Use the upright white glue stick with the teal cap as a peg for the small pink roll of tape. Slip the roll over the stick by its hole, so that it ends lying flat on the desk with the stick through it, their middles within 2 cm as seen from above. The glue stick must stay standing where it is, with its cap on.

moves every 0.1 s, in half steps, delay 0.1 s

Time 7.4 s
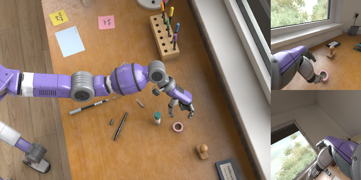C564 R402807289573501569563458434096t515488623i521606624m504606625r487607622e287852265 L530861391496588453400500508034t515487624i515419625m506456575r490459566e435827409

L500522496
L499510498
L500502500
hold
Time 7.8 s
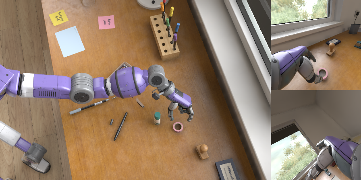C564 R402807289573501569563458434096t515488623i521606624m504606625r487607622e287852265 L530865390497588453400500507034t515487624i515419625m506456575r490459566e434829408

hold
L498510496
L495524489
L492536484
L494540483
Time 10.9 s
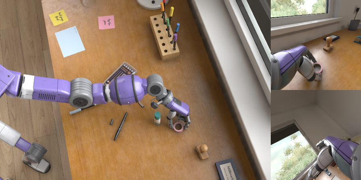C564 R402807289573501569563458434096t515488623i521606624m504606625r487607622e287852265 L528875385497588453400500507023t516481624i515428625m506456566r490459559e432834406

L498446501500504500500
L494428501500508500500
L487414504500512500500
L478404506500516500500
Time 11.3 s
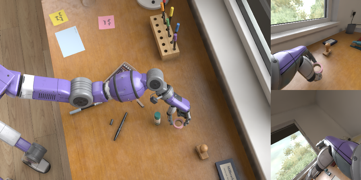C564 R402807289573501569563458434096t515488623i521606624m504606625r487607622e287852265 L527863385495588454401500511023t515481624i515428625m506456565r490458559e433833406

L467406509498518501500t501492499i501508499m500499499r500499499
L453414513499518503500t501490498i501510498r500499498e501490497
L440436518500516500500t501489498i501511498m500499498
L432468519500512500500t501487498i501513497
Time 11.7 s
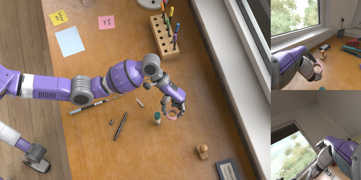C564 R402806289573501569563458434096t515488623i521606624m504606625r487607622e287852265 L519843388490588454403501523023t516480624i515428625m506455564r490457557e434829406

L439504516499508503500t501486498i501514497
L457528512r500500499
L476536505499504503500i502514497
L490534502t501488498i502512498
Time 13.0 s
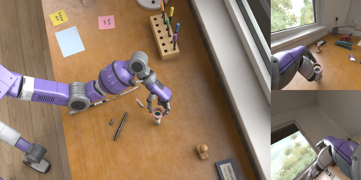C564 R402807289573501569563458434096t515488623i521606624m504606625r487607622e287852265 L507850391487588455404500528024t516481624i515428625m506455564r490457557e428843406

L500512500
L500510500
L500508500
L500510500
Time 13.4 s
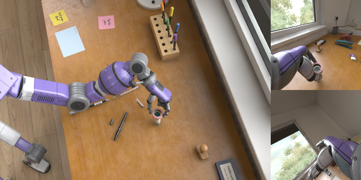C564 R402807289573501569563458434096t515488623i521606624m504606625r487607622e287852265 L507852391487588455404500528024t516481624i515428625m506455564r490457557e428844406

hold
hold
L500502500
L500512500
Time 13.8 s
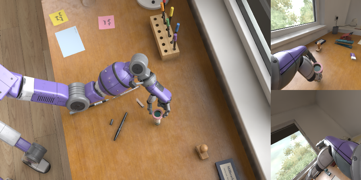C564 R402807289573501569563458434096t515488623i521606624m504606625r487607622e287852265 L507853391487588455404500528024t516481624i515428625m506455564r490457557e427845406

L500522500
L500534500
L500542500
L500546500
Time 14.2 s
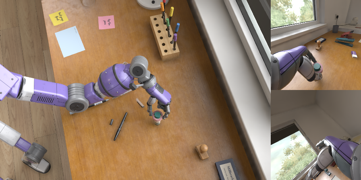C564 R402807289573501569563458434096t515488623i521606624m504606625r487607622e287852265 L507859391487588455404500528024t516481624i515428625m506455564r490457557e426847407

L500550500
L500546500
L500544500
L500536500
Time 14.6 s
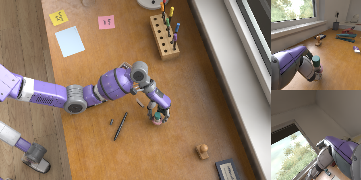C564 R402807289573501569563458434096t515488623i521606624m504606625r487607622e287852265 L507869391487588455404500528024t516481624i515428625m506455564r490457557e423851407

L500530500
L500522500
L500514500
L500508500
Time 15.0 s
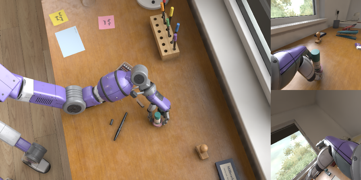C564 R402807289573501569563458434096t515488623i521606624m504606625r487607622e287852265 L507875391487588455404500528024t516481624i515428625m506455564r490457557e422853407

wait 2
Lt500497500i500503500
Lt499500500i499500500
Lt500501500i500499500
Lt500502500i500498500
Lt500502500i500498500
Lt500503500i500497500
Lt499508500i500490500m500501504r500501503
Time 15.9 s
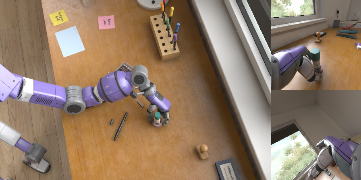C564 R402807289573501569563458434096t515488623i521606624m504606625r487607622e287852265 L507875391487588455404500528027t516483625i515426626m506455564r490457557e421853407

Lt499509500i500489500m500501507r500501505
Lt499508499i500490499m500501507r500501505
Lt499506499i500497499m500500505r500501505
L502494504i500502500m500500503r500501504
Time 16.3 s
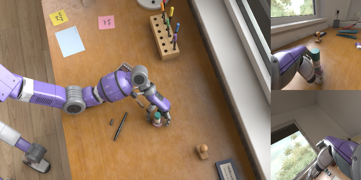C564 R402807289573501569563458434096t515488623i521606624m504606625r487607622e287852265 L507876391487588455404500528041t515491624i515414625m506457571r490459563e421853407

L502480510t499500500m500500502
L505464520t500496501
L508448527t500495501i500501500m500500501
L509434533e526462512
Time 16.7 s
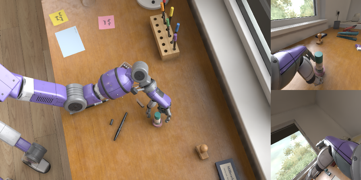C564 R402807289573501569563458434096t515488623i521606624m504606625r487607622e287852265 L508870394487588455404500528039t515491624i515417625m506457574r490459566e423852409

L513420540
L513414545
L513412547
L513424540
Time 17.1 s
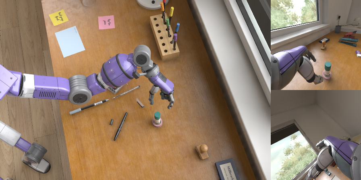C564 R402806289573501569563458434096t515488623i521606624m504606625r487607622e287852265 L510853403487588455404500528037t515489625i515417625m506456574r490459566e429841413

L511432537
L507446530
L507458523
L505470515
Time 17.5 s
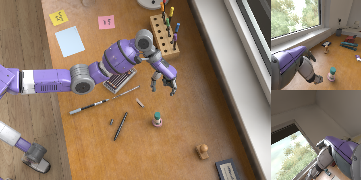C564 R402807289573501569563458434096t515488623i521606624m504606625r487607622e287852265 L512839410486588455404500528037t515489625i515417625m506456574r490459566e433829418

L503488505
L501498502
hold
hold
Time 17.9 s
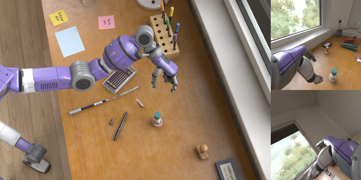C564 R402807289573501569563458434096t515488623i521606624m504606625r487607622e287852265 L513837412487588455404500528037t515489625i515417625m506456574r490459566e434825420

hold
hold
hold
hold
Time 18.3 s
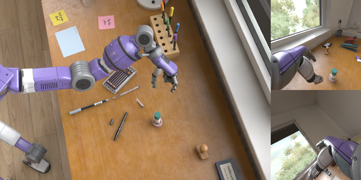C564 R402807289573501569563458434096t515488623i521606624m504606625r487607622e287852265 L513837412487588455404500528037t515489625i515417625m506456574r490459566e434825420

hold
hold
hold
hold
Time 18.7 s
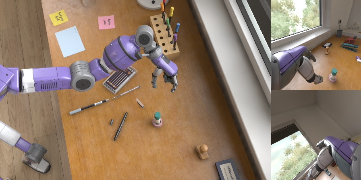C564 R402807289573501569563458434096t515488623i521606624m504606625r487607622e287852265 L513837412487588455404500528037t515489625i515417625m506456574r490459566e434825420

done
